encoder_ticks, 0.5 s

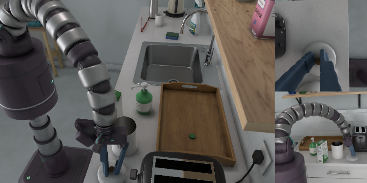R joints 0 25 25 11 -29 16 -130, 559 -434 43, 3 -27 -96, -99 -13 1, 18. Torso joints 373. Camera 728 -873 800, -10 77 -63, 99 13 0
2053,2327,2327,2170,1722,2230,570,18,373

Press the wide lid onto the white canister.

2065,2284,2328,2177,1652,2254,506,0,373
